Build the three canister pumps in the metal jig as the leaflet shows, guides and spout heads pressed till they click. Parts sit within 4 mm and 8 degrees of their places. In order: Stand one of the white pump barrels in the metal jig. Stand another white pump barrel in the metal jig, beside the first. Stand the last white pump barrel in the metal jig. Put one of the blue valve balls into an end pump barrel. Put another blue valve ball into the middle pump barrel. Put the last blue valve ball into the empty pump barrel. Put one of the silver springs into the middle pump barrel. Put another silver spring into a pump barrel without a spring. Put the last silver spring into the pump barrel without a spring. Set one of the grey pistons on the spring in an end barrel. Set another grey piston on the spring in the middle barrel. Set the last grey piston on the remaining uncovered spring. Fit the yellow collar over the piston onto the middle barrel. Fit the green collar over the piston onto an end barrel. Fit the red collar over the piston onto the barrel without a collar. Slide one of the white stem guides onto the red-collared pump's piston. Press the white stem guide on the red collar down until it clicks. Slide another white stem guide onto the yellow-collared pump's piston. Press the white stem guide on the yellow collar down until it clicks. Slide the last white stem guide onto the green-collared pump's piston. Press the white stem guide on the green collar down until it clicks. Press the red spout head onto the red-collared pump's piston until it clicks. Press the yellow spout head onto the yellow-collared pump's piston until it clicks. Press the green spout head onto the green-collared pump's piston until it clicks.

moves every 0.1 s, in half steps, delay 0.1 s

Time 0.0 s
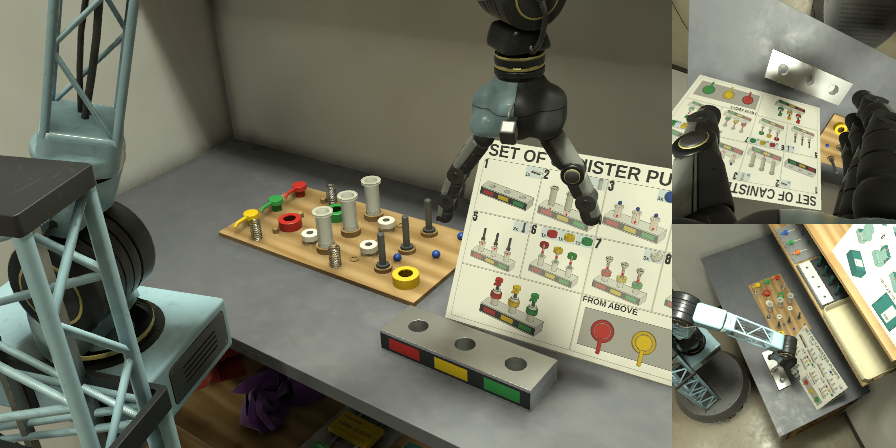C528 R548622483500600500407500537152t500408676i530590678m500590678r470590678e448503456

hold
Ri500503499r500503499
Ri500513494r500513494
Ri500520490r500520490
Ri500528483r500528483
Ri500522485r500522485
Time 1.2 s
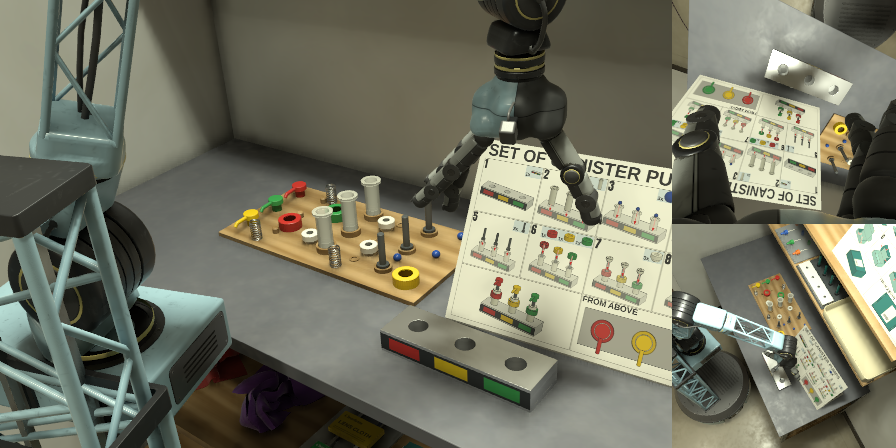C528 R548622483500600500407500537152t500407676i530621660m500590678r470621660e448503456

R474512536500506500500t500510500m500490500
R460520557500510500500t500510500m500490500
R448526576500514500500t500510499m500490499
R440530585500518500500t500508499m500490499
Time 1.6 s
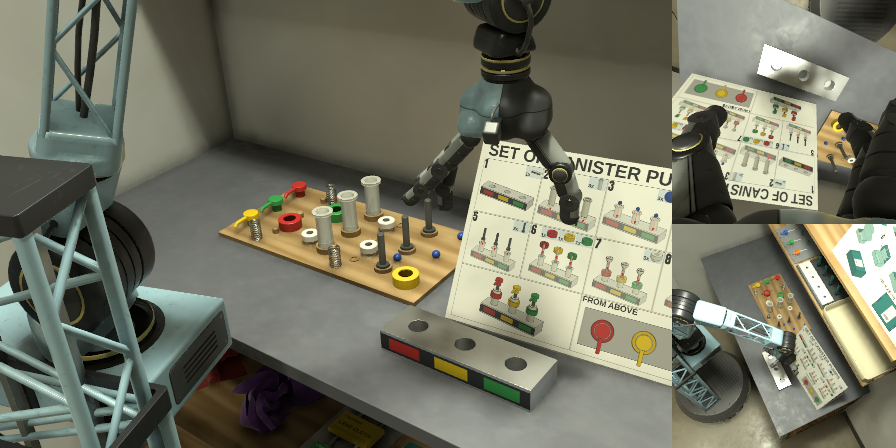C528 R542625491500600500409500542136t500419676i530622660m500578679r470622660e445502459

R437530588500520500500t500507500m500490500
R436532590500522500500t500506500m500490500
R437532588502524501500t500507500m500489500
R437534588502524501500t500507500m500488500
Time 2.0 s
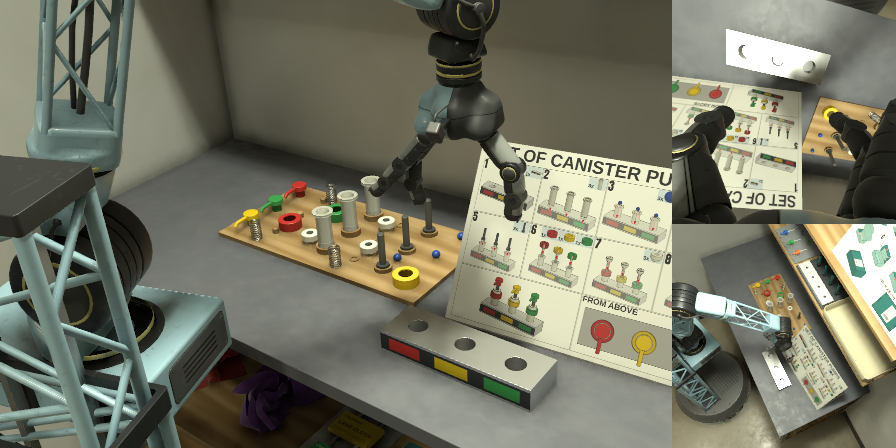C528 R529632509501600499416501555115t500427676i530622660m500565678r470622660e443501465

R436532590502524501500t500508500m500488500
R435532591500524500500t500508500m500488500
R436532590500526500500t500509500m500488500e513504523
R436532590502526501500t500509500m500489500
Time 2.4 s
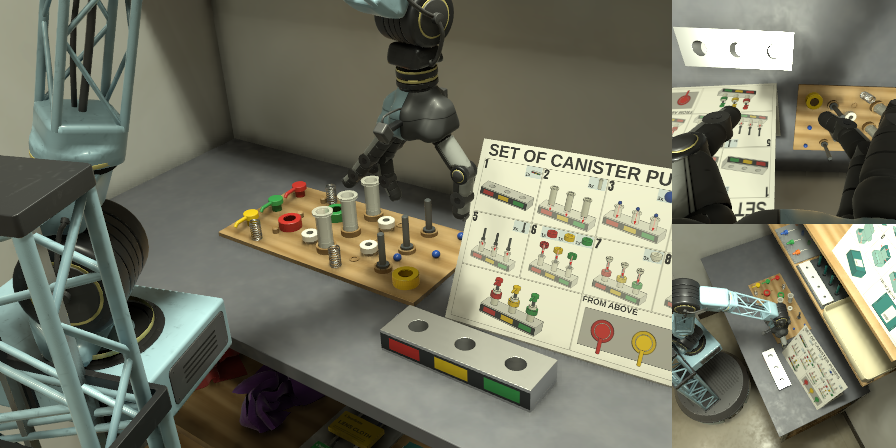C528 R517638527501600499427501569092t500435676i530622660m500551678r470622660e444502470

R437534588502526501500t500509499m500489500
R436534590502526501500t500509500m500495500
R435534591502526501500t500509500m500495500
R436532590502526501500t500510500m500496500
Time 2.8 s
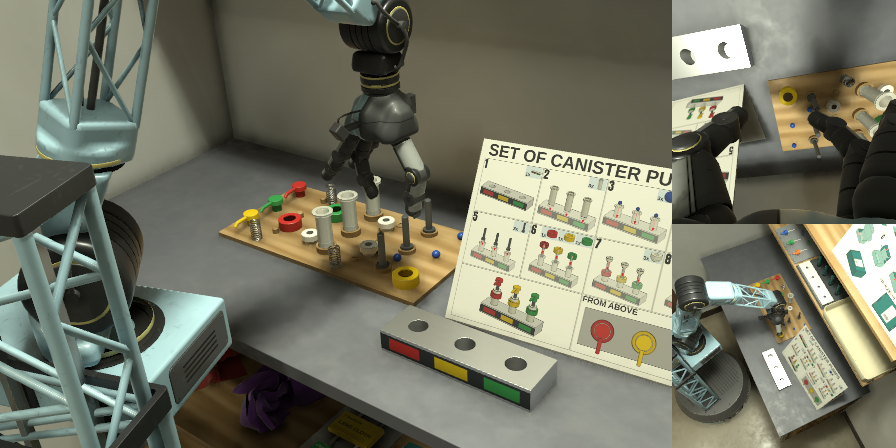C528 R504645545500600499442501581072t500445676i530622660m500540678r470622660e448504478

R437532588502524501500t500511500
R436532590500522500500t500512500
R436534590501522498500t500503500i500502498m500493499r500502498
R436534590501522498500t500510498i500499500m500482496r500499500
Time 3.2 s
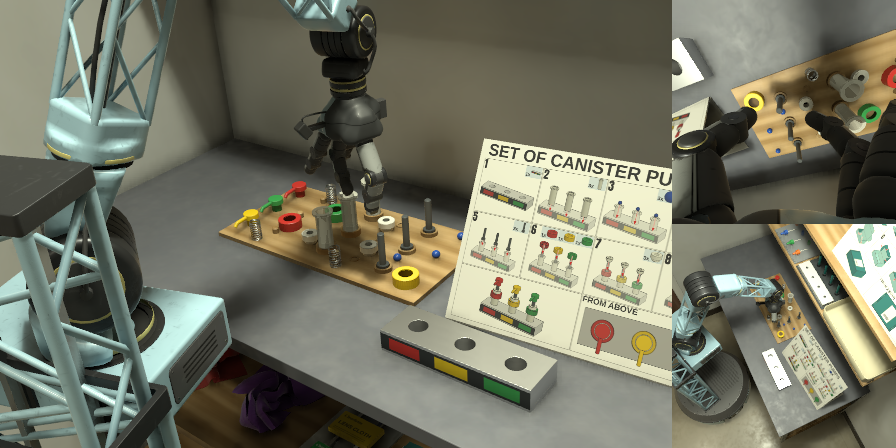C528 R491652563500600499457501590056t500457676i530622660m500537678r470622660e453507489

R440532585503518499500t500502500i500503497m500501500r500503497e520522556
R444528578502514501500t500504499i500504496m500501500r500504496
R457524562502512501500t500500501m500510502
R469516544i500503497r500503497
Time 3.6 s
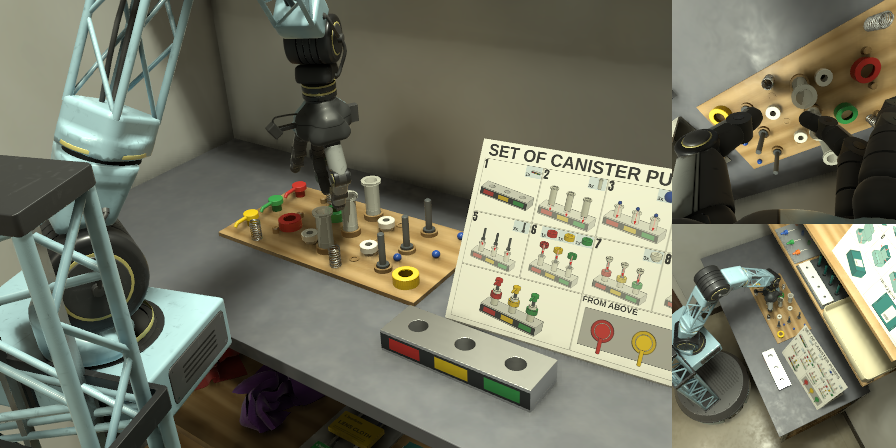C528 R480658580500600499468501595047t500461675i530620661m500532677r470620661e456511501

R483508522
Ri500503497r500503497
Ri500503497r500503497
R500498500500502500500i500503497r500503497
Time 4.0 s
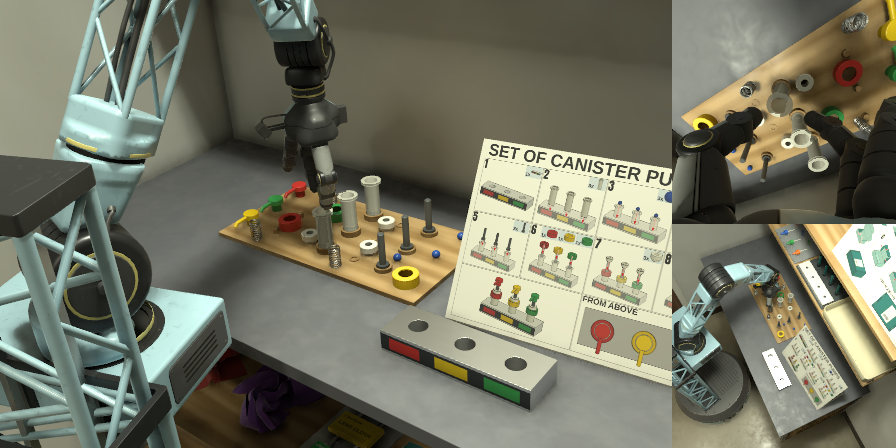C528 R477659584500600500470500595052t500461676i530617663m500536678r470617663e456512503

hold
hold
R501508496i500506495
R500520493i500506495r500506495
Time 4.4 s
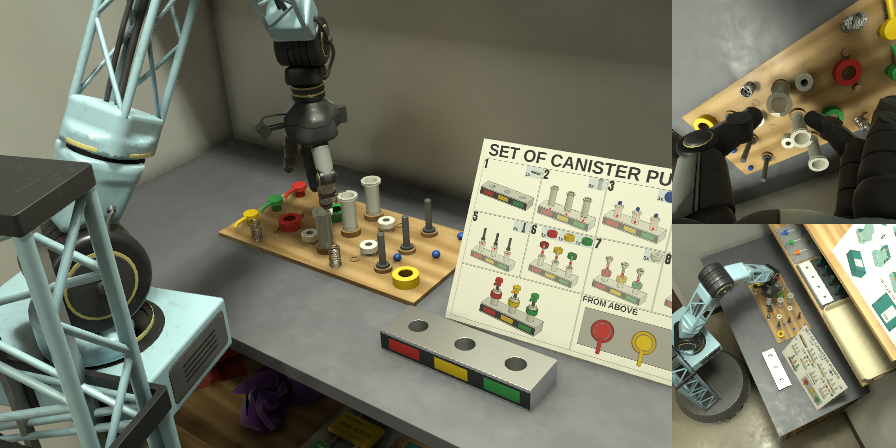C528 R477660584500600500471500596052t500461676i530616664m500536678r470615665e456512503

R501536491
R500544493i500505496
R499546494i500505496r500505496
R499540497t500502500i500506494m500498500r500507494
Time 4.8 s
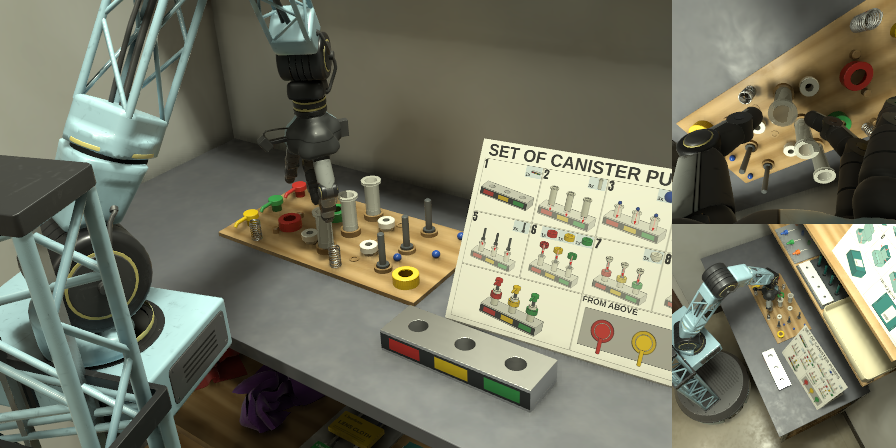C528 R477668582500600499471500596052t500461676i530621661m500536678r470619662e459515507

R500530500t500506500i500504496m500495500
R500522500
R500512500t500506500m500495500
Rt500506500m500495500
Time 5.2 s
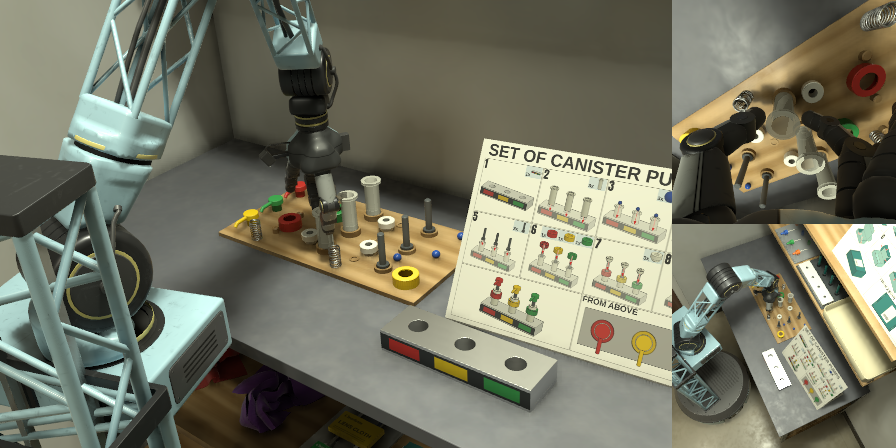C528 R477673582500600499471500596042t500466676i530624657m500531678r470625657e461517510

R500500500t500506500m500495500
Rt500506500m500495500
Rt500506500m500495500
Rt500506500m500495500
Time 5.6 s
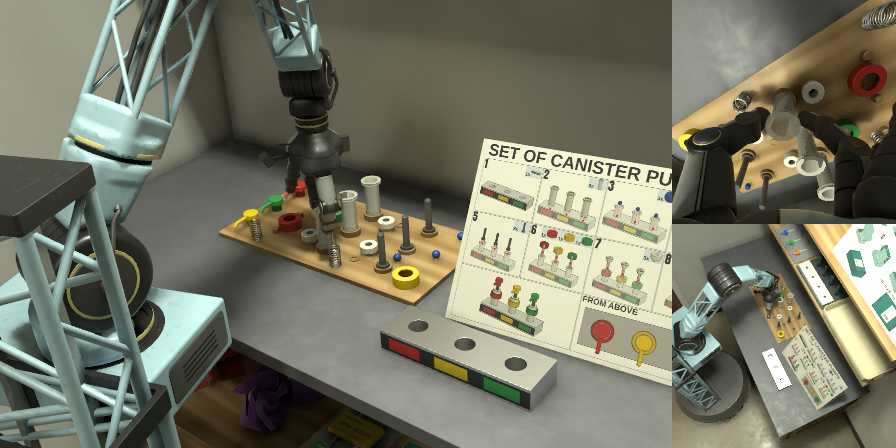C528 R477673582500600500471500596029t500473676i530624657m500526678r470625657e461517510

Rt500506500m500495500
Rt500503499m500496499
Rt500507497i500495504m500488496r500497503
Rt500512495i500493506m500480492r500493506
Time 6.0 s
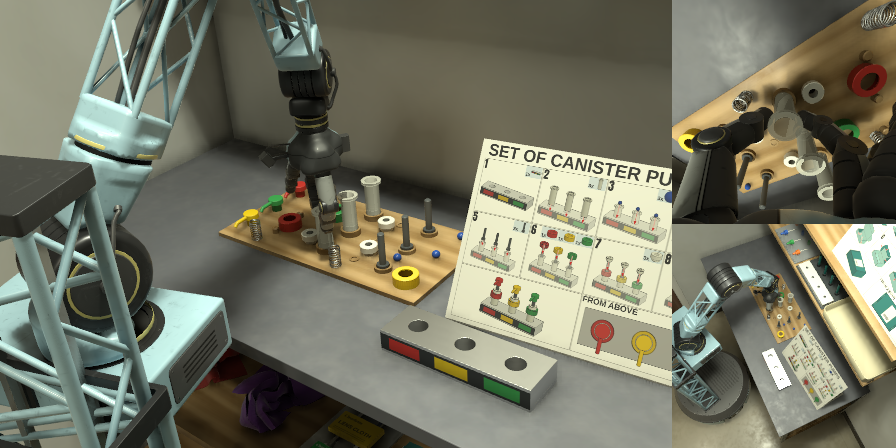C528 R477673582500600500471500596025t500475676i530624658m500524678r470624657e461517510

Rt500514494i500492506m500478491r500491508
Rt500514495i500492506m500477491r500492506
Ri500492506r500492506
R500494500i500492505r500493505
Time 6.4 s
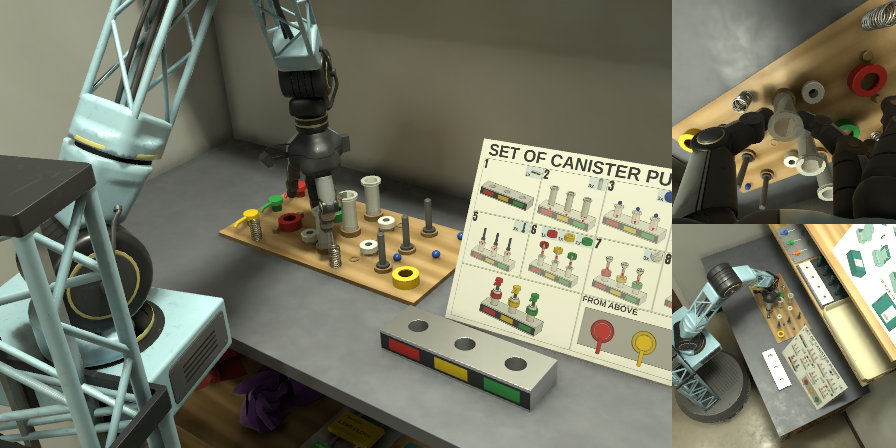C528 R477673582500600500471500596023t500477675i530614665m500523678r470611668e461517510

R500482500i500492505r500497502
R502460497i500492505
R505438492i500492505
R514432471502502501500i500492504
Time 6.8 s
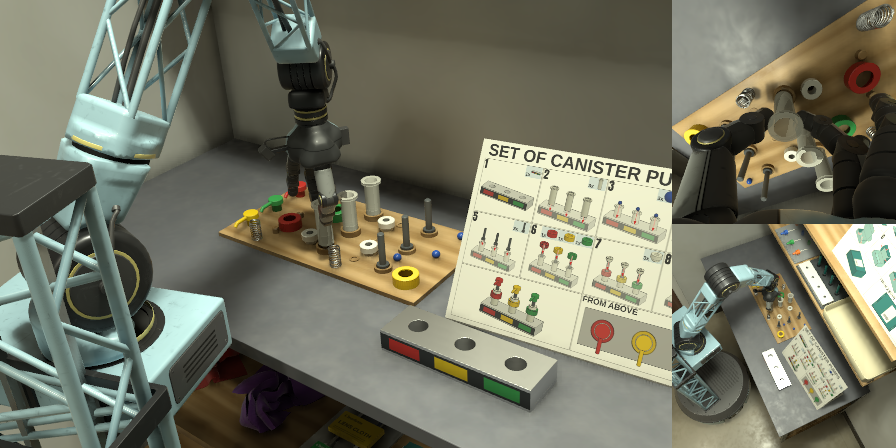C528 R477666582500600500471500596023t500477675i530604671m500523678r470605672e458514505

R529440445502508501500i500491504
R541460419502514501500
R545478405502516501500
R549492400502516501500
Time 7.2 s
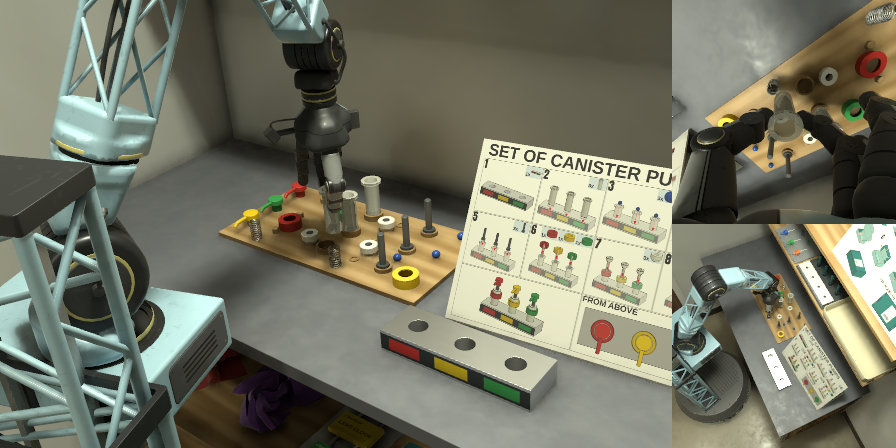C528 R484657568500600502478498598023t500477675i530596675m500523678r470605672e452507492

R550500399500516500500
R550506399500516500500
R549508400500518500500
R550508399502518501500
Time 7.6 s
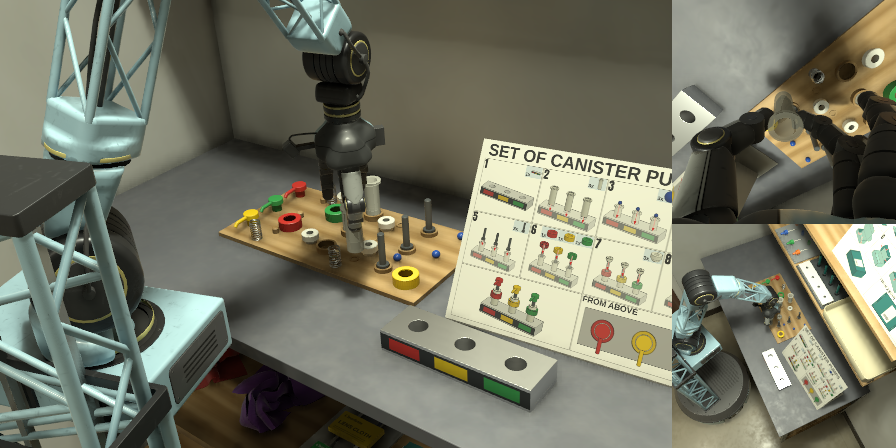C528 R494658547500600503490497599023t500477675i530595675m500523678r470605672e449504483

R550508399502520501500
R548510398500518500500
R549508400500518500500
R547508404500516500500
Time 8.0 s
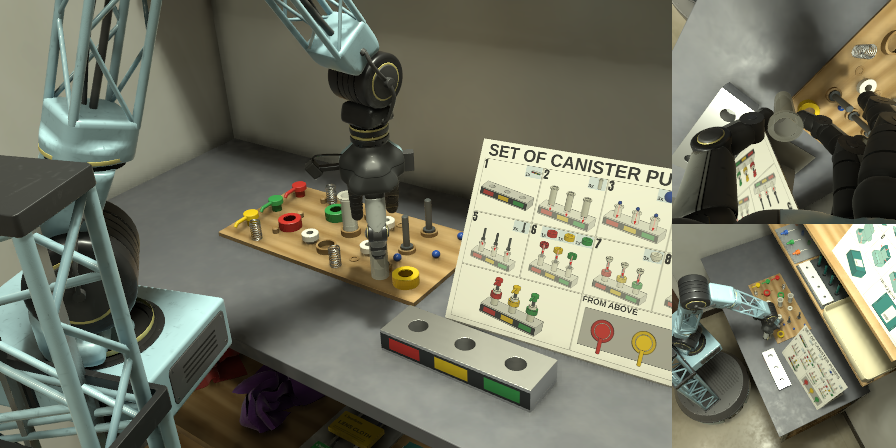C528 R504660527500600504503496600023t500477675i530595675m500523678r470605672e448503475

R544506412500512500500e506500466
R536506428499508497500
R523504450498506499500
R513502473
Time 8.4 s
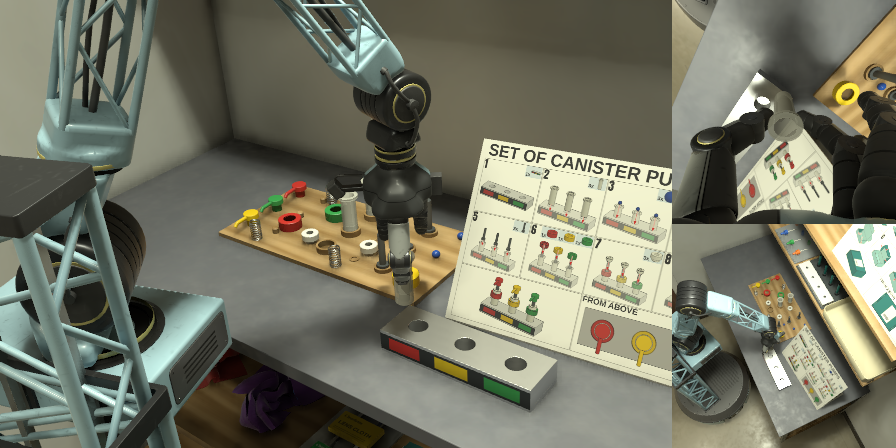C528 R511661512500600505510495599023t500477675i530595675m500523678r470605672e449503470

hold
hold
hold
hold
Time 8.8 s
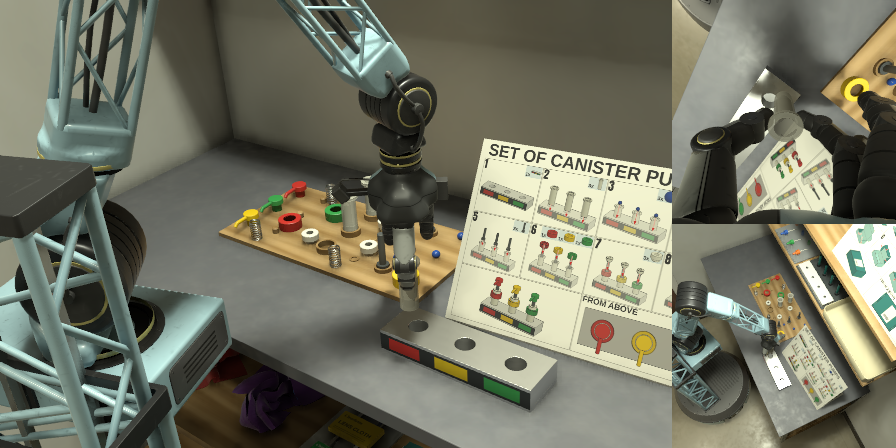C528 R512661511500600504510496599023t500477675i530595675m500523678r470605672e450503469

hold
R502502494
R504506486
R510510473
R514512468
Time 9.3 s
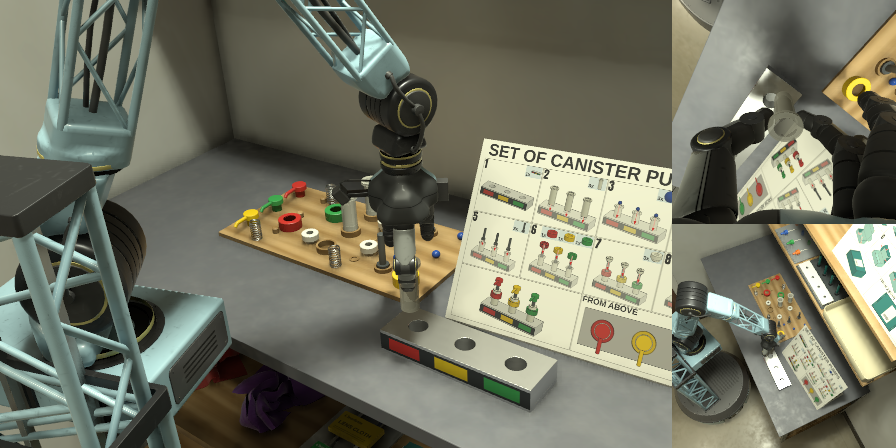C528 R512662509500600504510496599023t500477675i530595675m500523678r470605672e451504469

R510514473
R505516484
R502516494
R501518498
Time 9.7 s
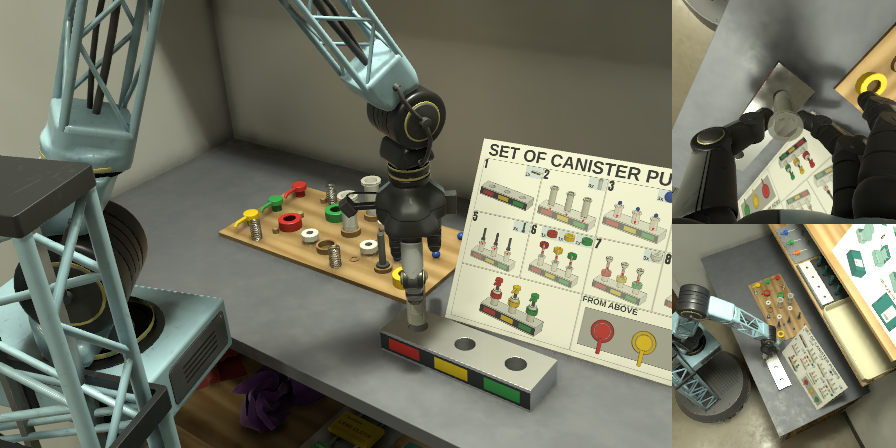C528 R514665505500600504510496599023t500477675i530595675m500523678r470605672e454505468

R500520500
R498526499
R498530499
R500534500
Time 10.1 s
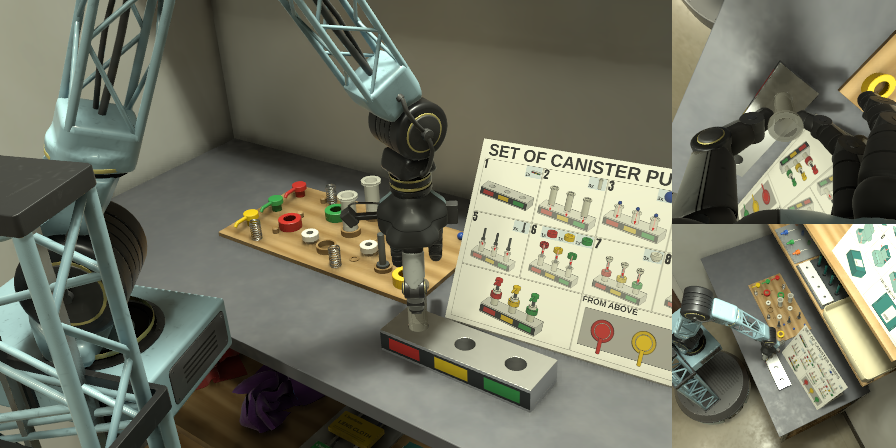C528 R514669504500600504510496599023t500477675i530595675m500523678r470605672e458507469

R500528500
R500520500
R500508500
hold
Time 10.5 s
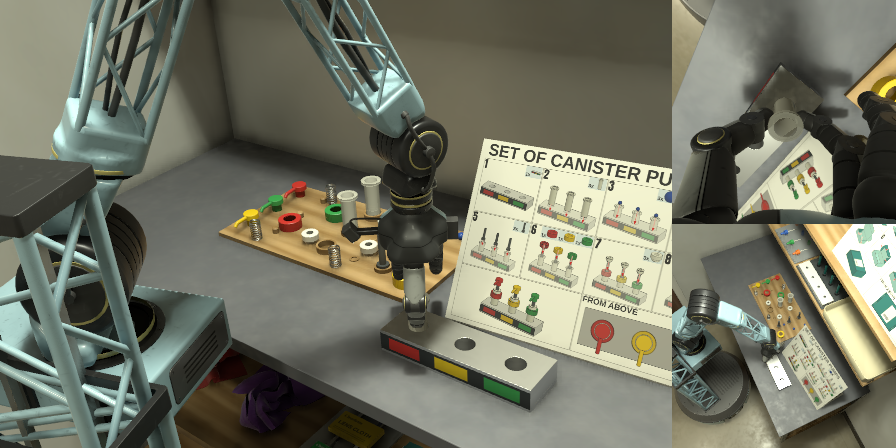C528 R514674504500600504510496599023t500477675i530595675m500523678r470605672e462508469

hold
Rt500510497i500499501m500482494r500502499
R499498502t500503499i500500501m500494498r500501500
Rt500499500i500500499m500501500
Ri500500499
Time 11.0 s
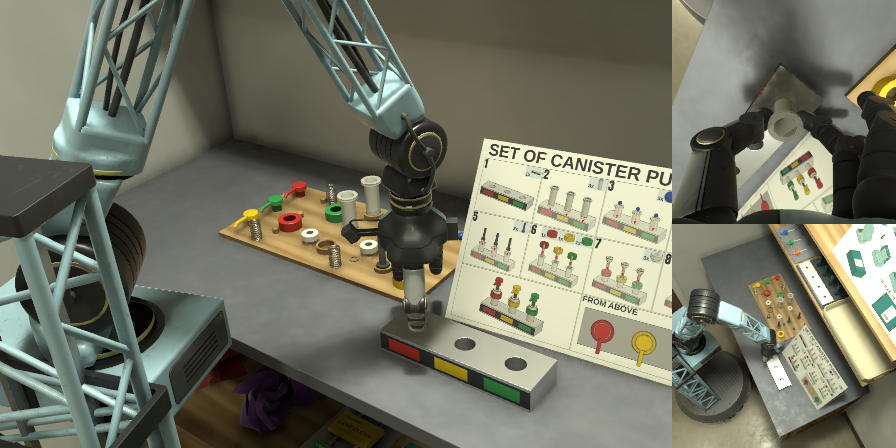C528 R514674505500600504510496599026t500475676i530595676m500524678r470606672e462508470

Rt500499500
Ri500501500m500500499
Rt500497500i500502499m500502500r500502499
Rt500492500i500510496m500507500r500508495
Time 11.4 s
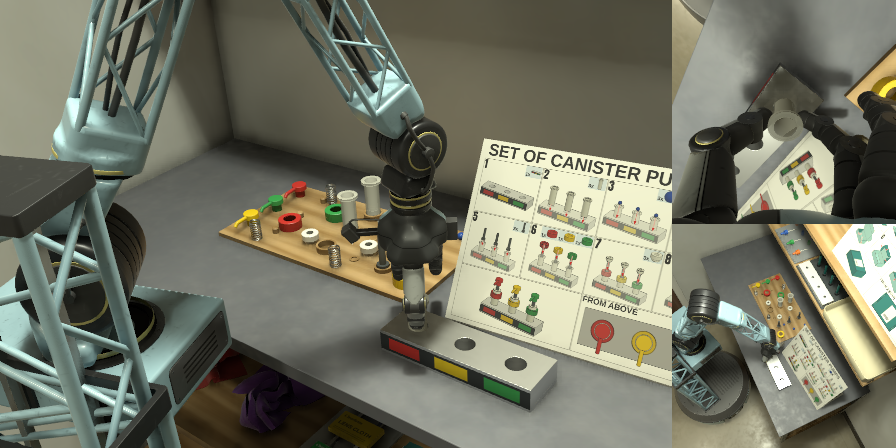C528 R514674505500600504510496599029t500474676i530596675m500526678r470605672e462508470

Rt500488500i500518490m500511500r500512491
R500496500t500497500i500517490m500501500r500509493
R500484500t500498500i500518488m500501500r500513489
R500466500t500497500i500513491m500502500r500513489
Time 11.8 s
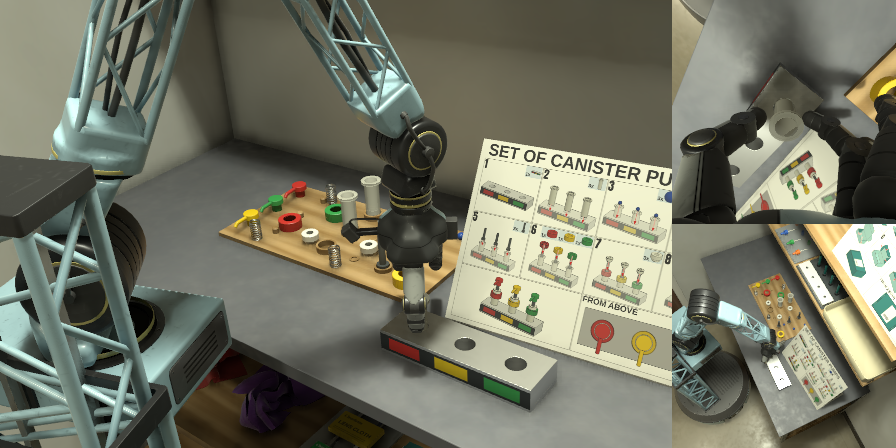C528 R514673505500600504510496599041t500467676i530615664m500531678r470612668e461508469

R500440500t500495500i500508493m500505500r500512490
R498424511t500495500i500503497r500508493
R489430546i500502498r500507494
R479452582499500502500i500503497r500503497
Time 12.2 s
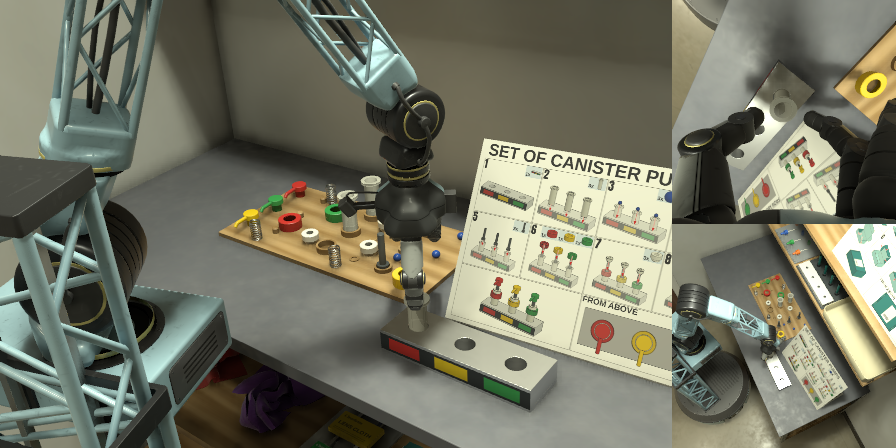C528 R513660508501600504510496599050t500462676i530621661m500536678r470619662e449503469

R473474607r500505496
R470488612499500502500i500505496r500505496
R467498615499500502500i500503497r500505496
R469504616i500505496r500503497e529514540
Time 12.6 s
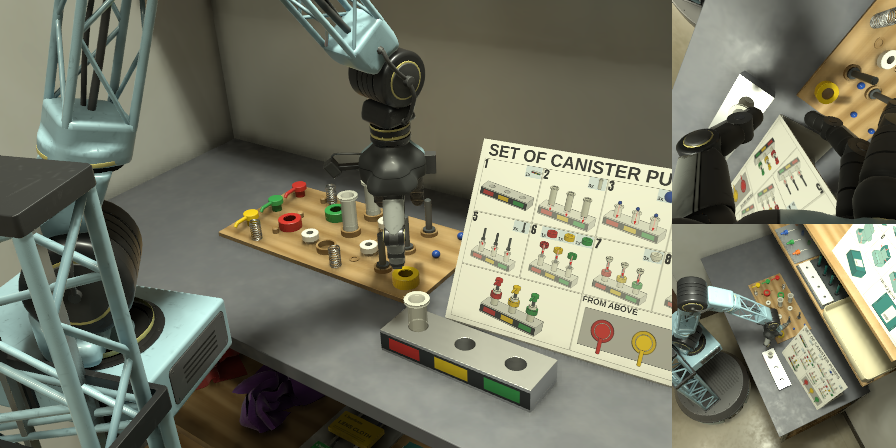C528 R508656530500600503510497599051t500462676i530623659m500536678r470624658e449504476

R469508616500500500500i500502498e532516543
R469510613500500500500r500502498
R467510615
R467510615498500499500
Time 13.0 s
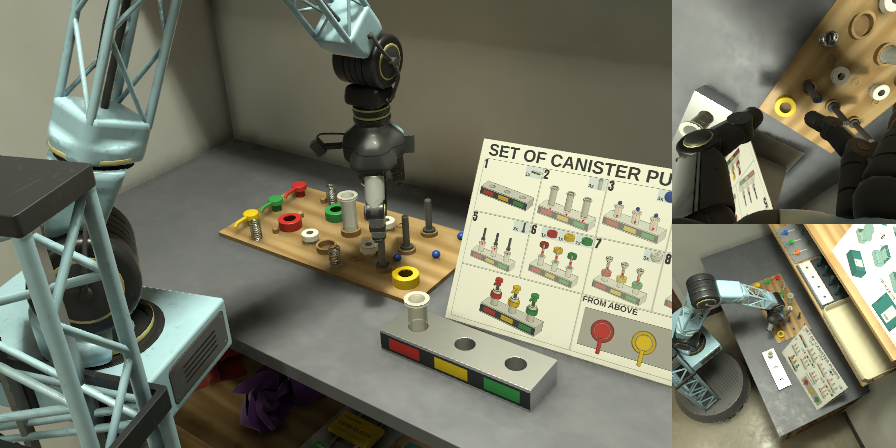C528 R501658553500600502510498599051t500461676i530625657m500536678r470622659e455507486

R469510613
R469510613
R469510613500500500500
R470508612
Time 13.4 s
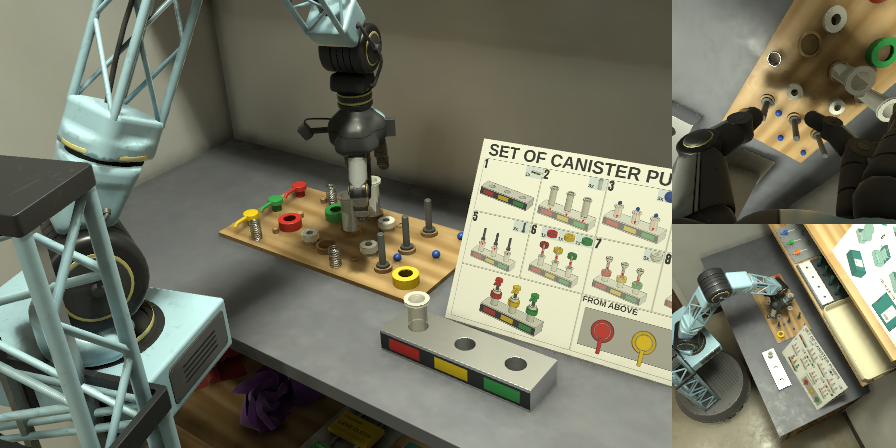C528 R495660576500600500511500599051t500461676i530625657m500536678r470623658e459513500

R470508607
R473508595
R481506569e511524541
R489504543e508516524
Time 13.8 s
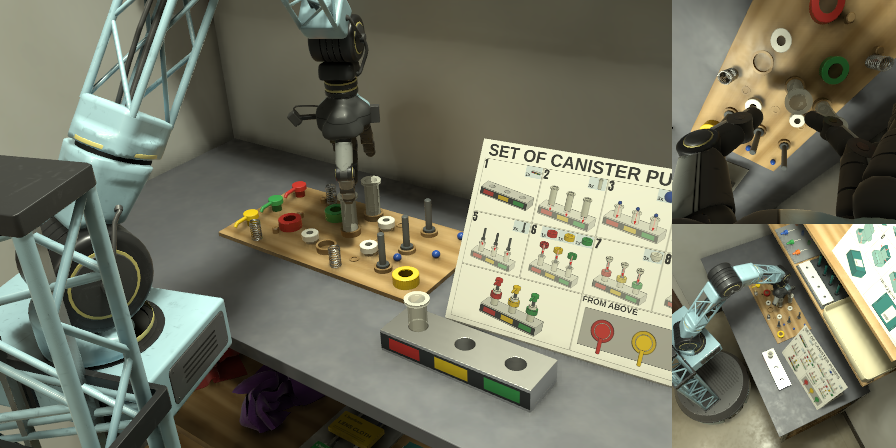C528 R490661595499600500511500599051t500461676i530625657m500536678r470623658e462519512

R495502518501500498500e505508511
hold
hold
hold
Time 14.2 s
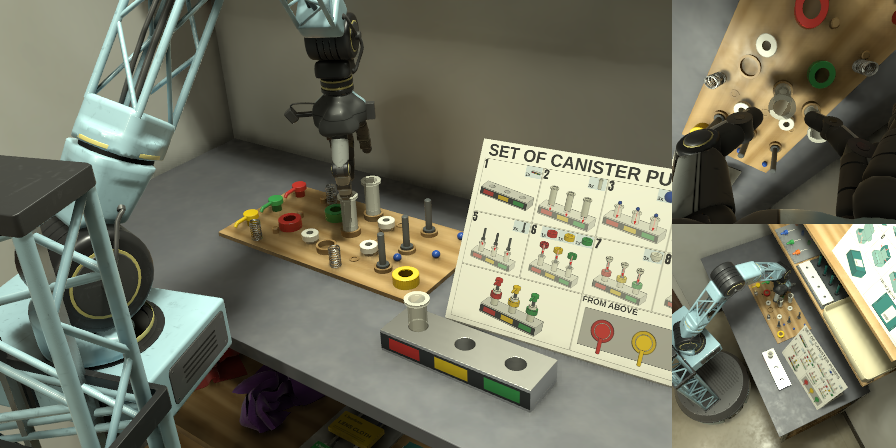C528 R489662597500600500511500599051t500461676i530625657m500536678r470623658e462520513

R499512497
R497524498
R497540498
R498546499t500502500m500499500r500502498
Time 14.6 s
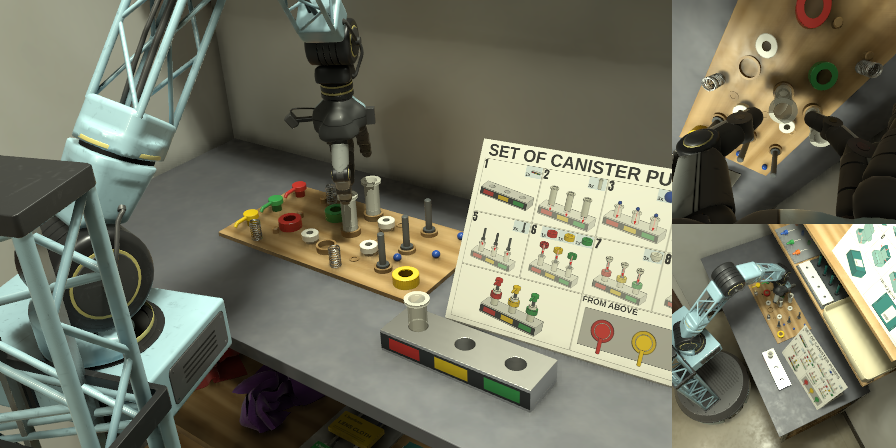C528 R489666597500600500511500599051t500461676i530625657m500536678r470623658e463521515

R499542497t500505500m500495500
R501528498
R498514499t500505500m500495500r500502498
Rt500505500m500496500
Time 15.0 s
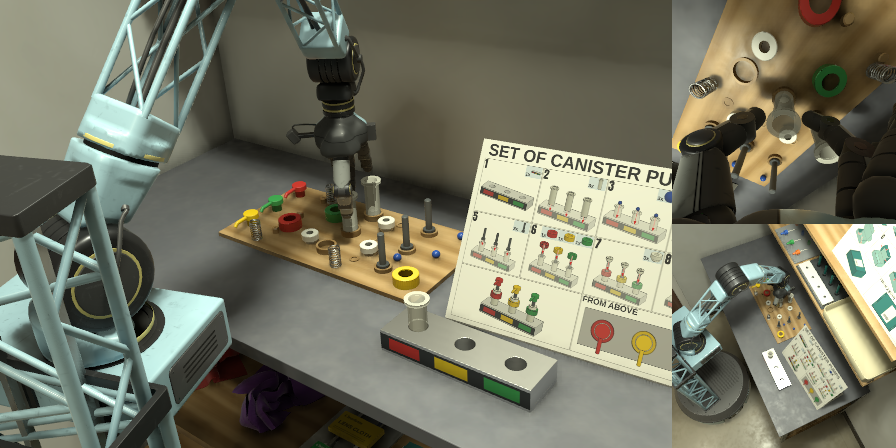C528 R489672597500600500511500599042t500466676i530625657m500532678r470622659e465524518

R500500500t500505500m500496500
Rt500505500m500496500
Rt500505500m500496500
Rt500505500m500496500
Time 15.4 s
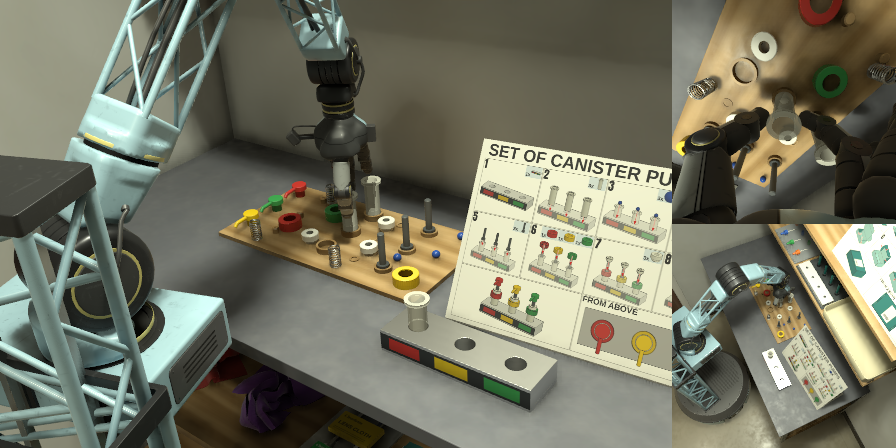C528 R489672597500600500511500599032t500471676i530625657m500527678r470622660e465524518

Rt500505500m500496500
Rt500505500m500496500
Rt500501500m500499500
Rt500505498i500497502m500491497r500501499
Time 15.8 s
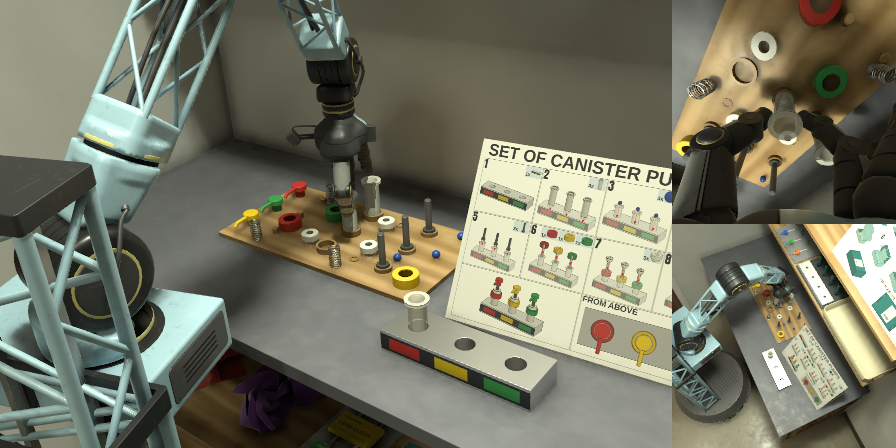C528 R489672597500600500511500599027t500475676i530625657m500525678r470622660e465524518

Rt500510496i500493506m500483494r500498502
Rt500514495i500493506m500478492r500494505
Ri500492506r500492506
R500494500t500514495i500492506m500479492r500491506
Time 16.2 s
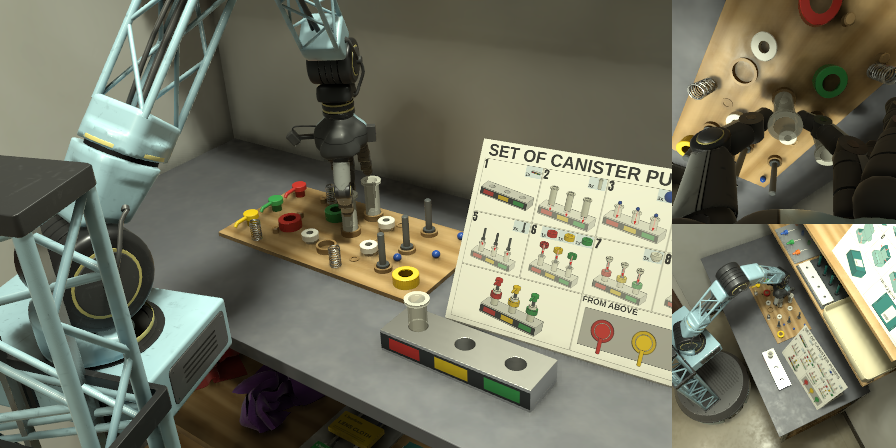C528 R489672597500600500511500599024t500476675i530617663m500523677r470616665e465524518

R500482500i500492506r500494504
R500462500i500492505m500479492r500498501
R500442500i500492505
R500438493499504502500i500492505r500503498
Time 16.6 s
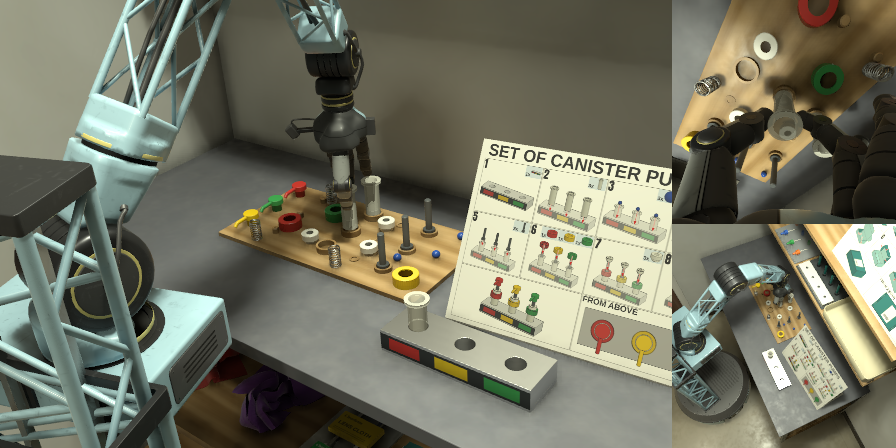C528 R489666597500600501511499599023t500476675i530607670m500523677r470604673e463521515

R500452474500514500500i500492505
R501470448500524500500i500492504
R500476421500530500500
R501478400500532500500
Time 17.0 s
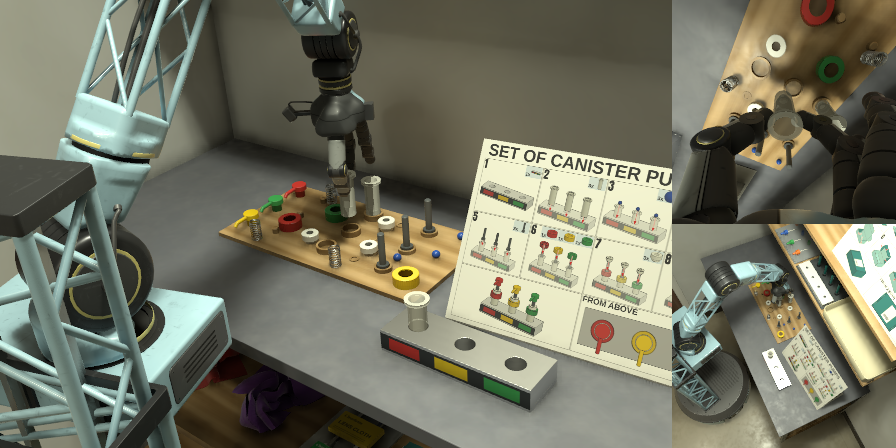C528 R489658587500600501524499597023t500476675i530598675m500523677r470604673e457514507

R500482390500530500500i500497501
R500484387500528500500
R500484390500528500500
R503484390500530500500
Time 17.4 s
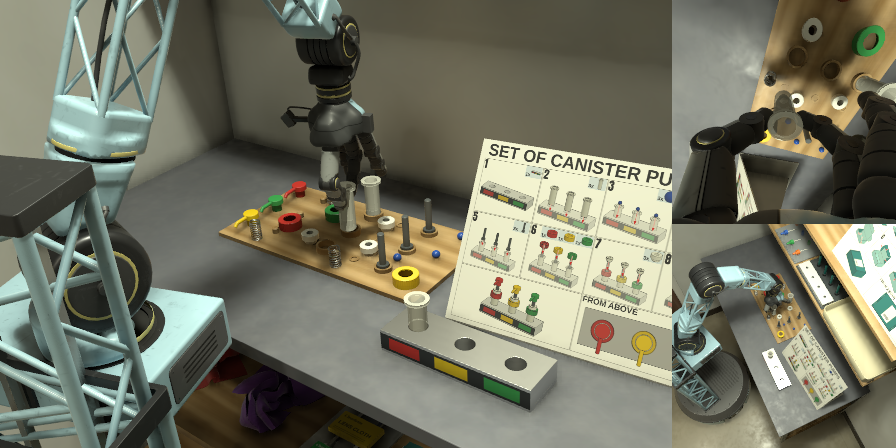C528 R489655565501600501544498590023t500476675i530595676m500523677r470604673e447506493

R506486389500534500500
R510486390500536500500
R517484391500534500500
R525484392498532499500
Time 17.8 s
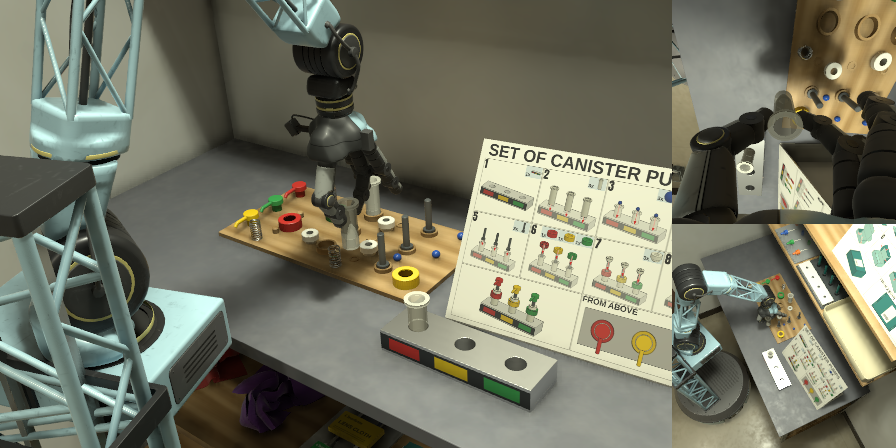C528 R491652543502600502564497577023t500476675i530595676m500523677r470604673e436501482

R536486394497530501500
R545486398497530501500
R555486402500532500500
R564486410499534497500
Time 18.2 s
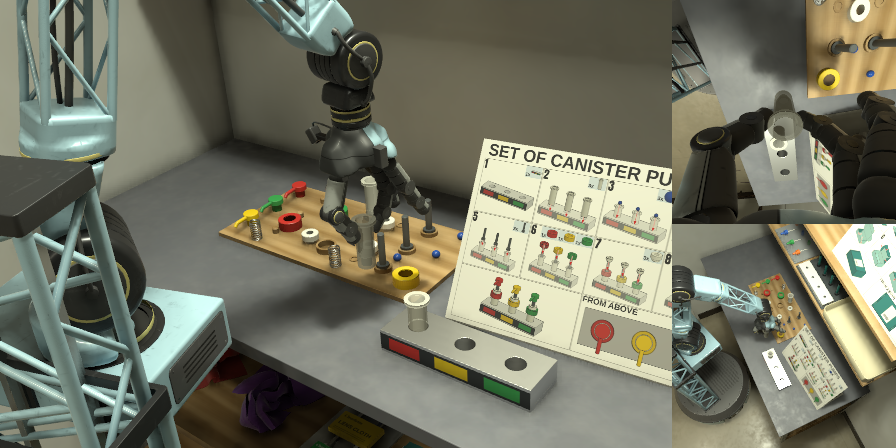C528 R499649522502600502579497561023t500476675i530595676m500523677r470604673e431499475

R569488421498536499500
R574492427498536499500
R580494426498534499500
R583498425499534497500e543508490
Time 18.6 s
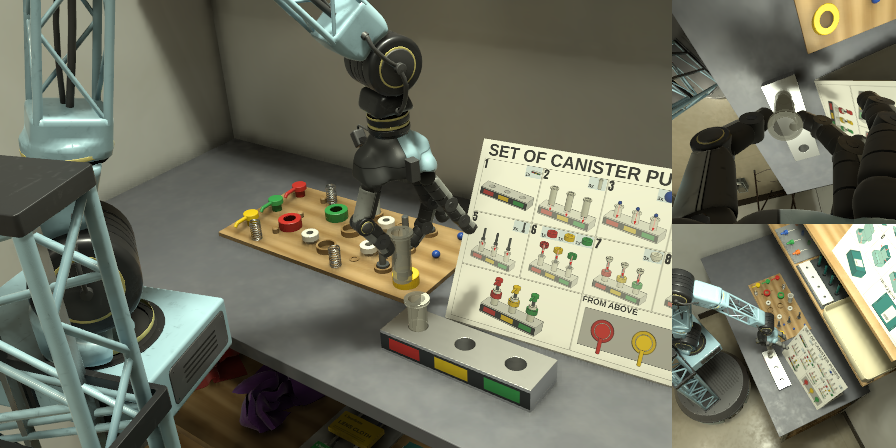C528 R514647507503600502592497540023t500476675i530595676m500523677r470604673e435500473

R582508427499536497500e553512489
R574526434498532499500
R558542448498522499500
R536550466499512497500
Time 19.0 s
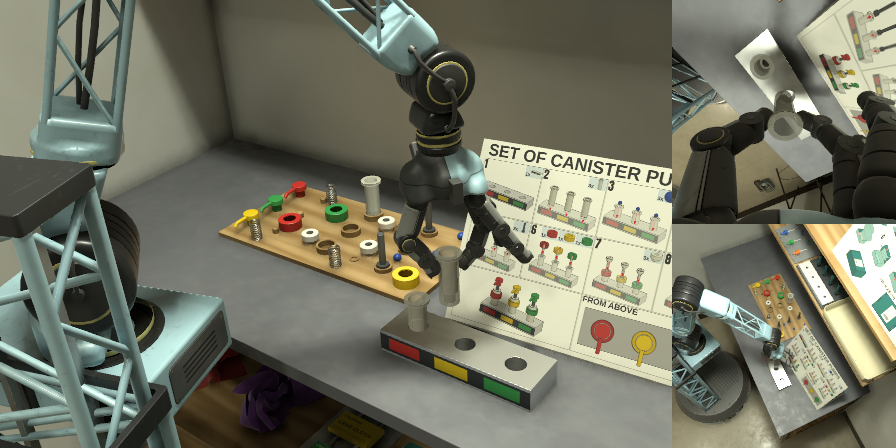C528 R528652493503600501598497519023t500476675i530595676m500523677r470604673e447502472

R518542483499506497500
R505526496
R502512501
hold
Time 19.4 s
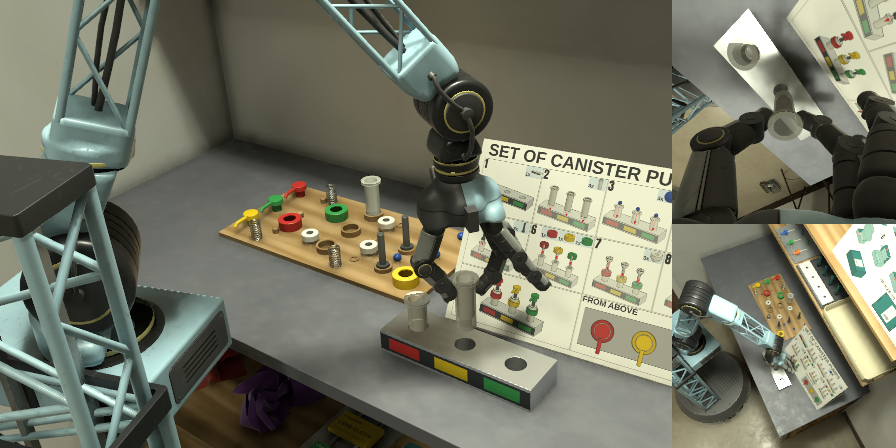C528 R531658491504600501599496516023t500476675i530595676m500523677r470604673e453505472

R498500499
hold
hold
R500508500
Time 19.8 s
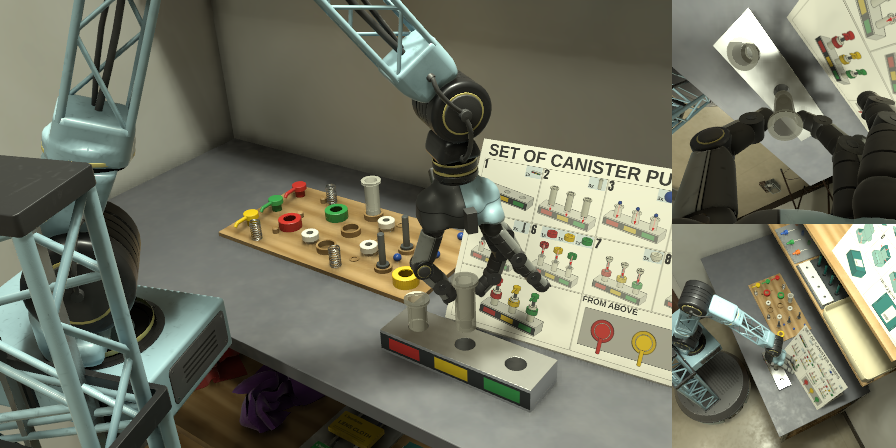C528 R531658491504600501599496517023t500476675i530595676m500523677r470604673e452504472

R499516502
R497526501
R497530501
R497528501
